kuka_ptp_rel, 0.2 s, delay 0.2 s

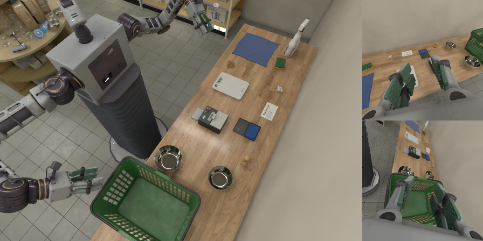R joints 78 105 -61 105 -39 74 -81, 467 -469 454, 43 67 -61, 90 -27 34, 50. L joints -10 53 57 134 -92 91 19, 432 436 454, 75 -29 -60, -15 -95 26, 50. Torso joints 493. Camera 860 -438 1205, -29 39 -88, 85 53 -5

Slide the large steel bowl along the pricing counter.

R: PTP_REL {A1 -1.31, A2 -6.38, A3 0.59, A4 -4.12, A5 -5.48, A6 -1.86, A7 -4.23}
L: PTP_REL {A1 -1.49, A2 -0.55, A3 -3.72, A4 1.64, A5 -2.72, A6 -2.32, A7 3.35}
